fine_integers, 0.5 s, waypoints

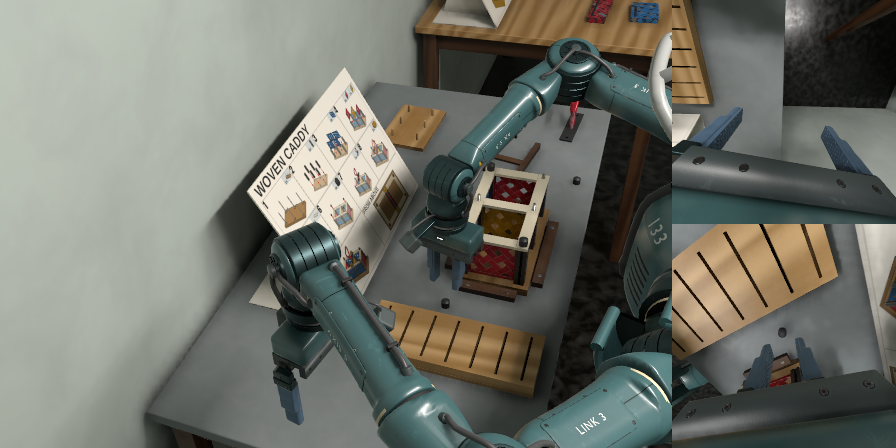R 433 20 66, 0 0 -100, 100 -4 0, 32. L 418 399 214, 0 0 -100, 0 100 0, 110. Base. Camera 31 855 954, 46 -62 -63, -83 -55 -8
43301,2040,6598,-22695,-21719,64,3200,41753,39858,21430,5,31414,1,11000,0,0,0

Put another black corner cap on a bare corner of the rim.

43065,2239,1487,-22538,-21852,-70,3200,41752,39846,21433,3,31418,-3,11000,0,3,0
